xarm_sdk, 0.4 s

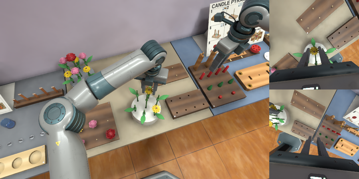R 591 -344 247, 1 0 -100, 31 -95 0, 26. L 622 -63 135, 0 0 -100, -50 -86 0, 38. Base. Camera 298 90 793, 47 -12 -88, -29 -96 -2
right.set_servo_cartesian([591.0, -343.6, 247.2, 179.9, -0.5, 18.1])
right.set_gripper_position(172)
left.set_servo_cartesian([621.6, -62.6, 134.7, 179.9, -0.1, -30.3])
left.set_gripper_position(249)
base.move(0.0, 0.0, 0.0)

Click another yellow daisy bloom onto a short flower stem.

right.set_servo_cartesian([591.5, -343.7, 246.8, 179.9, -0.5, 18.1])
left.set_servo_cartesian([622.0, -62.8, 136.5, 180.0, -1.5, -30.3])
left.set_gripper_position(196)
